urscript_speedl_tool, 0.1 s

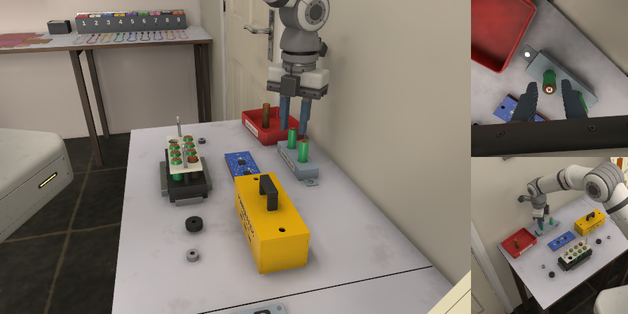R 119 287 649, -1 100 -1, 84 0 -54, 31. Base. Camera 1182, 0 49 87, 100 1 0

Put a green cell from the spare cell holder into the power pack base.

speedl(in_tool([0.000, 0.000, 0.000, 0.01, 0.04, 0.00]), a=5)
rq_move(184)
set_base([0.000, 0.000, 0.00])
